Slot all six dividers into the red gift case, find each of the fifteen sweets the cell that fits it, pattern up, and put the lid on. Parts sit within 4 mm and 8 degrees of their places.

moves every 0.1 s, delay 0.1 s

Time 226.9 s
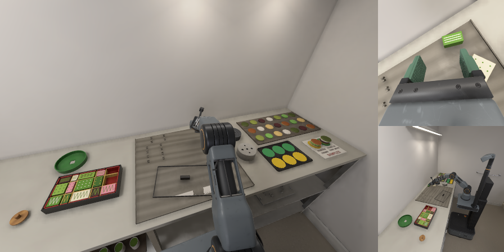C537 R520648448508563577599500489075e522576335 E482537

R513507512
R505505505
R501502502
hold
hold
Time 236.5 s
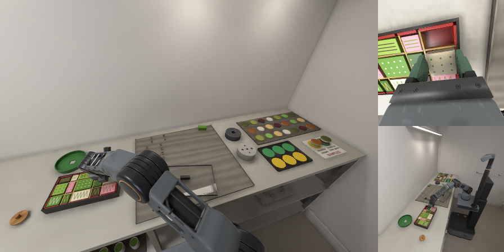C537 R400660359491594534597500525059e471577303 E482537

hold
hold
hold
R504493503
R509486507
R520485517502501501500
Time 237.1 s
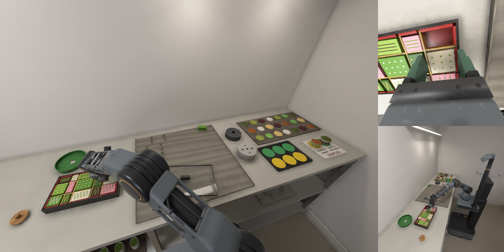C537 R401658360491594534597500525066e471577303 E482537

R532490528504502501500
R543494538506503502500
R549495543507504502503
R551496545508504502500
R551497545508503501500
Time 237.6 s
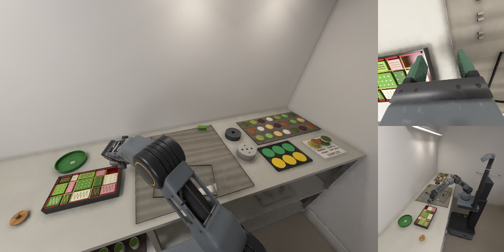C537 R421654376491590543598501520067e481568306 E482537

R552497545508503501500
R552497545508504501500
R552497545508504501500
R551497545508503501500
R551496545508503501500
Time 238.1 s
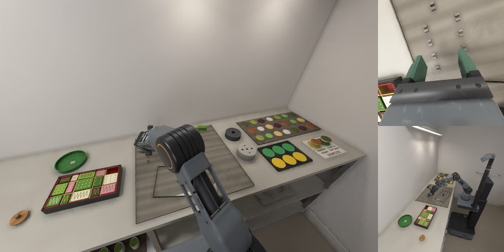C537 R448652399492583555599500515069e493564313 E482537

R552496545508504501503
R552496546509504501500
R552496546509504501500
R551497545508503501500
R551496545508503501500
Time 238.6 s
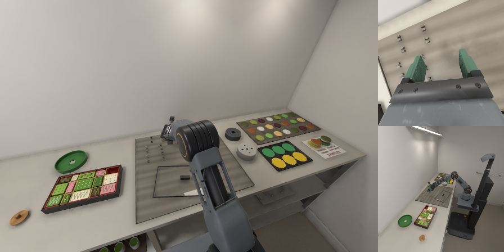C537 R476651422494574567600500509072e504566322 E482537

R552496545508504500500
R552496545508504500500
R552496546508504500500
R552495546509503501503
R551495546509503500500
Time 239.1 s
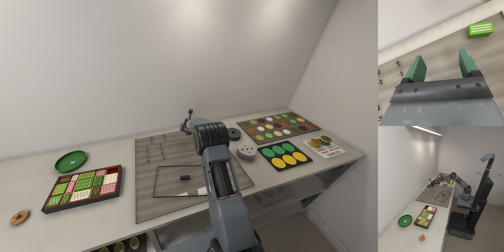C537 R503649444498564577600500503072e515574332 E482537

R550495545508503500500
R544497540507503500500
R537499534505503500500
R525503524503501500500
R514507514
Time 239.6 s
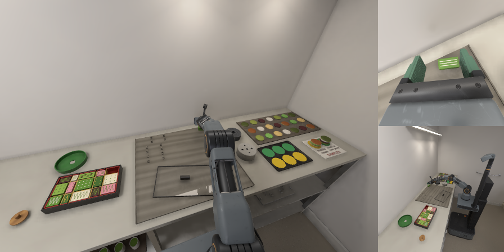C537 R526648463503554584600500497075e525588341 E482537

R505506506
hold
hold
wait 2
R499506500
R499514500500501500500
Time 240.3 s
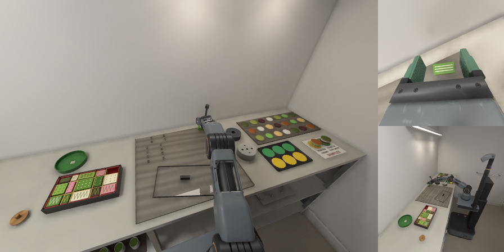C537 R528650465502553585600500498075e527594344 E482537

R499520501
R499520501500501500497
R499516500500500500496
R499512499
R500506500
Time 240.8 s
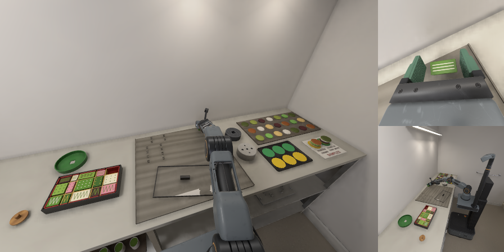C537 R528659466503554584600500497075e527599345 E482537

R500503500500500500497
hold
R500500499500500500497
hold
R501500500500500500497
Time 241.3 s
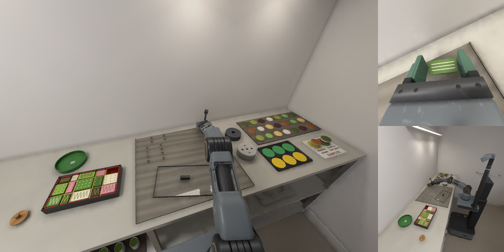C537 R528660466502553584600500497065e527600345 E482537

hold
R500500500500500500497
hold
R500498500500500500497
R500491500
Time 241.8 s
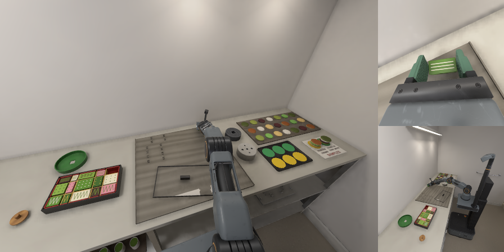C537 R528661465502553584600500497060e527600345 E482537

R499483499
R495474496
R490472493
R486479490
R485492488
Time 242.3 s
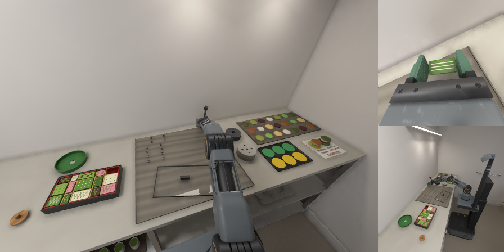C537 R526651464502553585600500497059e526593343 E482537

R484498488500499500500
R484499488
R484499487
R483499487501499500500e492488493
R478500482
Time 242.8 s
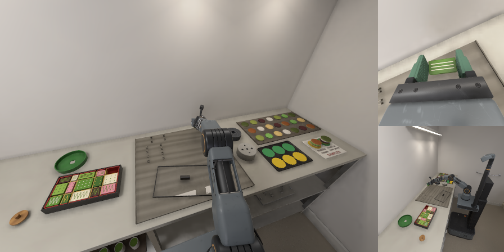C537 R518647459501554584600500499059e522584340 E482537

R471499478501498501500
R466504475500498501500
R462499472500497500500
R456500466500497500500
R449500462500497500500
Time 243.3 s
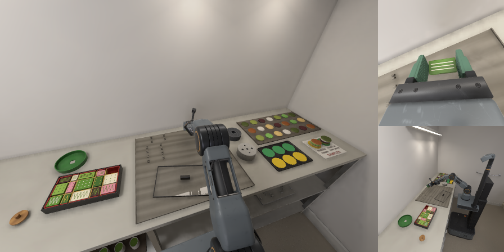C537 R503648448499553585600500502059e516576334 E482537

R448500461500497500500
R449500461500497500500
R448500461500496500500
R448500461499496500500
R448500461499496500500
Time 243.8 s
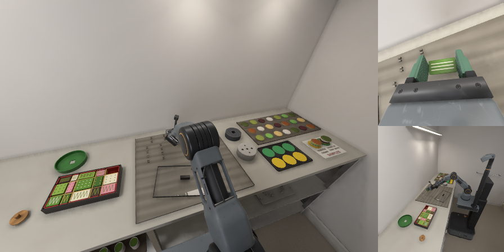C537 R476648428494553585600500508059e504568324 E482537

R448499461500497500500
R448500461500497500500
R448500462500496500500
R448500462499496500500
R448499461499497500500
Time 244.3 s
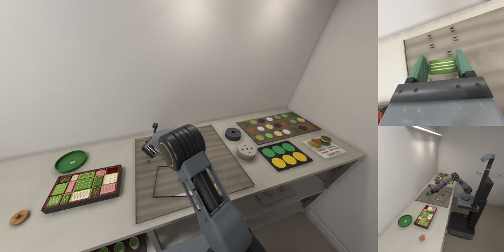C537 R448648409489553584599500514059e493566315 E482537

R448499461500497500500
R448499461500496500500
R448500461500496500500
R448500461500497500500
R449500462500497500500
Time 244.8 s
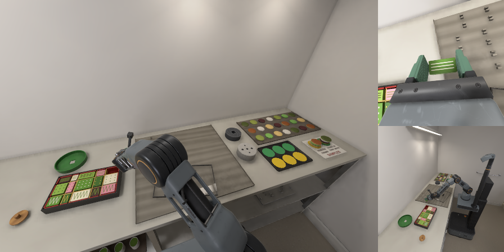C537 R421647389484553583598500520059e481568306 E482537

R454500466500497501500
R462502471500497501500
R474507480
R485510489
R494509496500499500500
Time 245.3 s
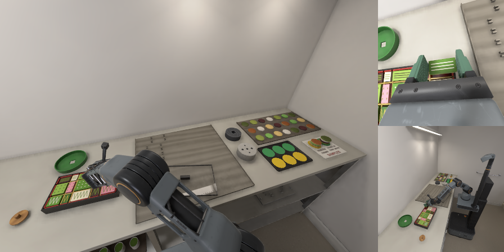C537 R399649373480553582597500524059e471574299 E482537

R498504499
hold
hold
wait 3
R500504499500501500500
R500508499
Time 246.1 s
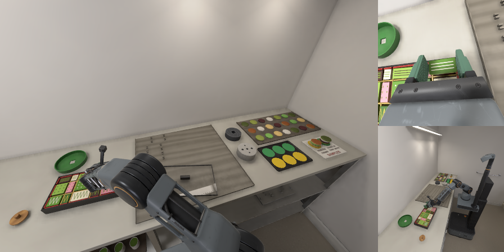C537 R397651372479553582597500525059e469576299 E482537

R500511499500501500500
R500511500
R500511500
R500510500
R500506500
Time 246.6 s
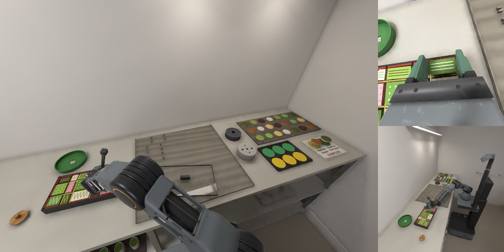C537 R397656372480553582597500523059e468579299 E482537

hold
hold
R500500500500500500507
hold
hold
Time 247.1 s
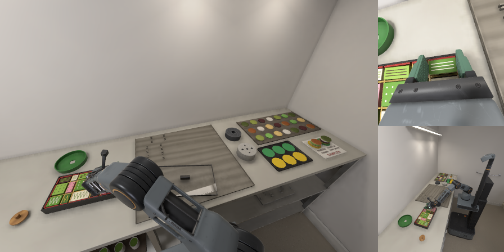C537 R397658372480553582597500523060e467580300 E482537

hold
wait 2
R503494500
R508487499499501501500
R521486498493506506500
R532489496485513512500
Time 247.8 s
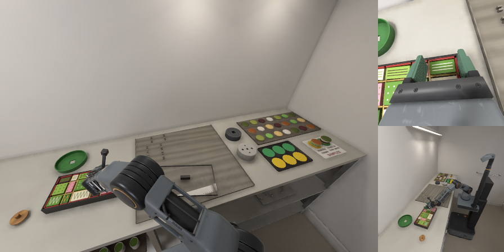C537 R398655372480554582597500523066e469577299 E482537

R541494495479518518500
R545496494477519523500
R547498494477519526500
R549497493478518526500
R551498493479517524500
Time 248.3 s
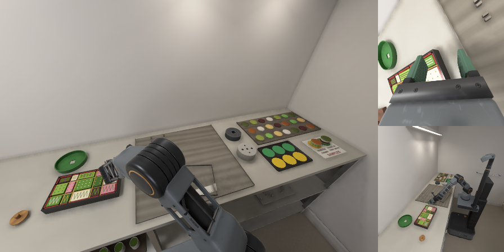C537 R418652369480572567593536489066e483562299 E482537

R551498493480515520500
R540500494484511513500
R526501496489507507500
R518502497492504504500
R517501498493504504500
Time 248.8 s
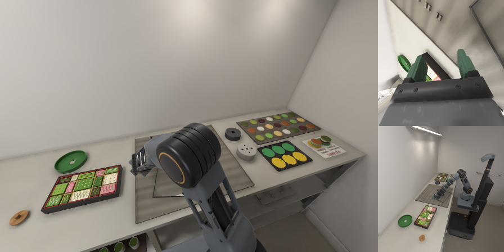C537 R439651365469581550572554456066e499551297 E482537

R518500498493504504500
R517500497493504504500
R518500497492504504496
R521500497491506504500
R523499497489507504500
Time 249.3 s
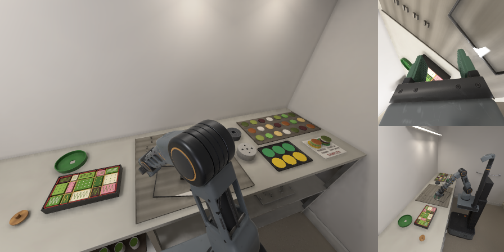C537 R449651363466584542564553444066e505549296 E482537

R524499496489507504500
R524500496489506504500
R531500495485510505492
R544499493479516507500
R554498492473522508489
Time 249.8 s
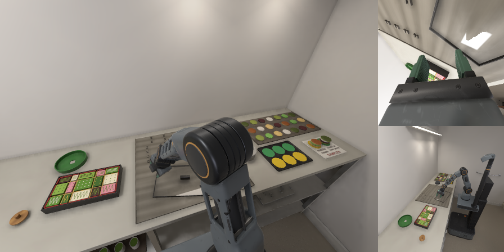C537 R462651361464589528551544426054e512547295 E482537

R557498491470525507500
R552498492472525507491
R545500493476522507500
R533503495483516506500
R521508497491509503500
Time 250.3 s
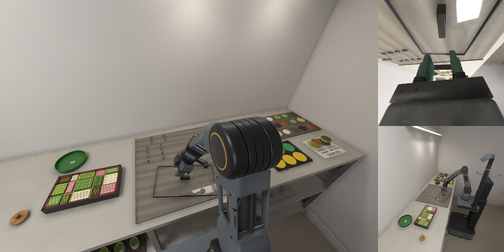C537 R488650356456590503510508401036e522545295 E482537

R510508499
hold
R501501500
R500500500500500500500
hold
hold
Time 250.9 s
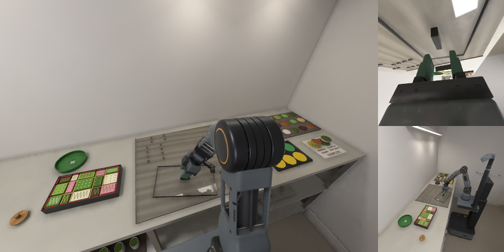C537 R494652355453588499502500400036e524546298 E482537

R499508501
R497515502
R497519503
R498517502
R500514501500501500500
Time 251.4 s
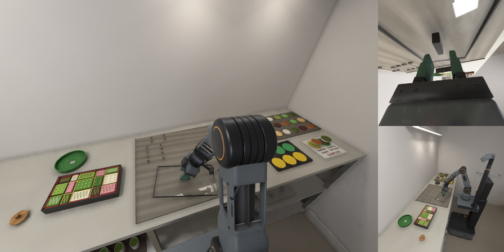C537 R493657356453588499502500400036e523548302 E482537

R500512500
R500507500
hold
hold
R500500500500500500463
R500500500
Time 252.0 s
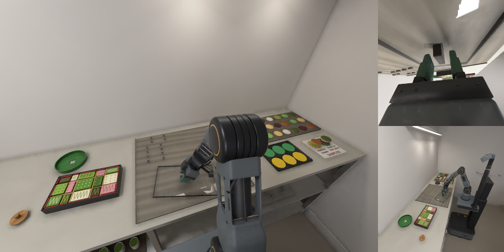C537 R493662356453588499501500400036e523550306 E482537

hold
hold
hold
hold
hold
hold
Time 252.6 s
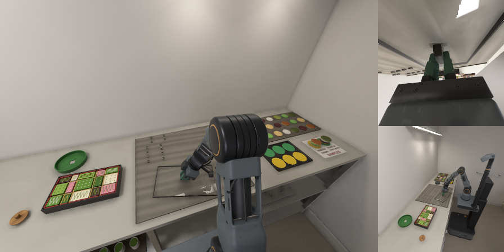C537 R493662356453588499501500400013e523550306 E482537

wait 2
R500492500
R499482500
R494473499
R486469499
R467477498500498500500
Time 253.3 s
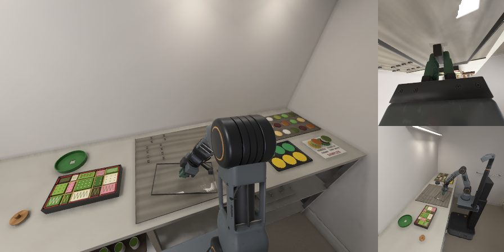C537 R491654356453588500501500400013e523547301 E482537

R449488496500497500500
R438497494500496500500
R435498494500497501500
R435499494500497501500
R435499494500496501500
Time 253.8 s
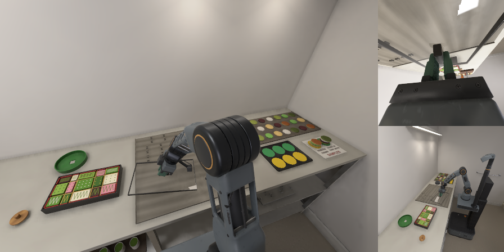C537 R463649354453588497506500400013e515547299 E482537

R435499494500496501500
R435499494500496501500
R434499494500496501500
R434499494500497501500
R435499494500497500500
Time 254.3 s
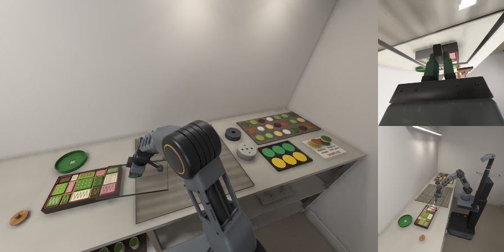C537 R429649352453588494513500401013e500554303 E482537

R435499494500496500500
R435499495500496501500
R434500495500497501500
R435500495501497501500
R437500494501496501500
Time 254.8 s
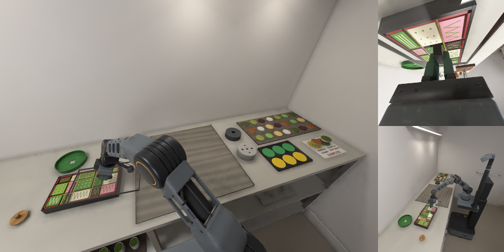C537 R396649350454588491519500402013e481568306 E482537

R446501495500497501500
R456504497500498501500
R472508499
R485510499
R495507500
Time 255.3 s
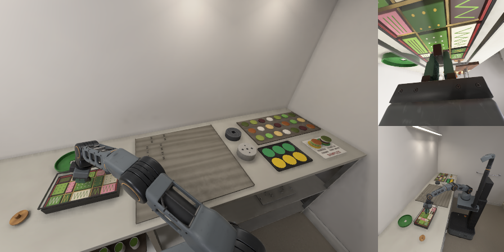C537 R374652348454588490523500403013e467589308 E482537

hold
hold
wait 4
R499502501
R499506501
R499508501
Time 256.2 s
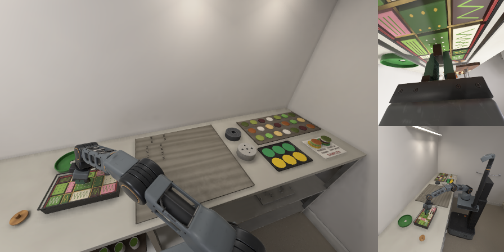C537 R372653349454588490523501403013e466592308 E482537

R500507500
R500506500
R500506500
hold
hold
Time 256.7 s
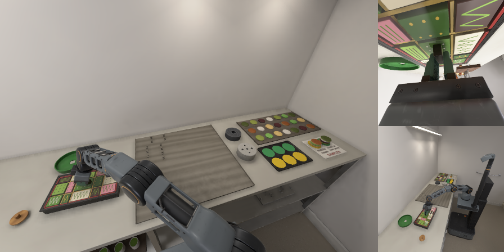C537 R372657349454588490523501403013e465594309 E482537

R500501500
hold
hold
R500502500500500500520
hold
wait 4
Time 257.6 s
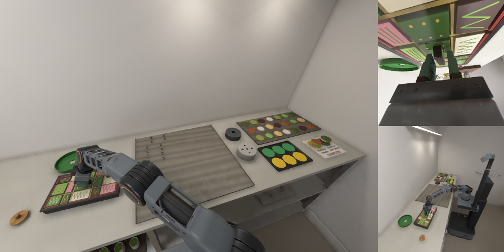C537 R372658349454588490523500403032e465595309 E482537

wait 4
R500492500
R501483500500500500504
R502472499
R505464498500500500520
R511457495
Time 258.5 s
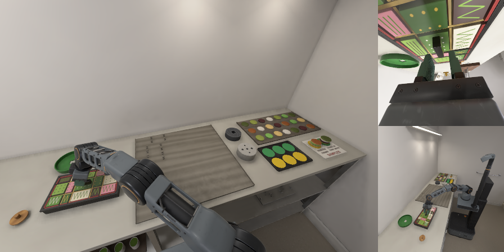C537 R372651349454588490523501403033e466592308 E482537

R516453492500500500526
R517456491
R515463492500500500512
R511474495
R508482497
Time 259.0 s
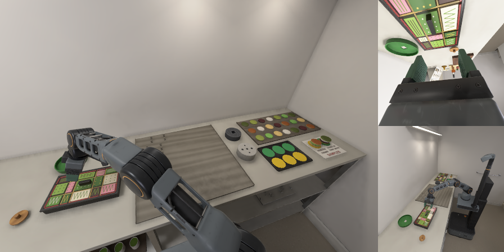C537 R379630345454588490523501403069e473575304 E482537

R504492499
hold
hold
hold
hold
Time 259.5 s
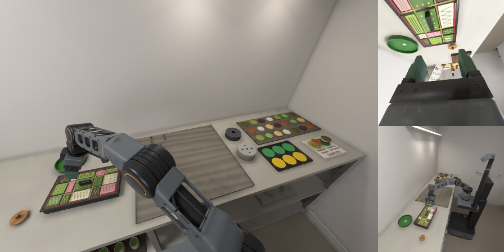C537 R381625344454588490523501403069e475572303 E482537

hold
hold
hold
hold
hold
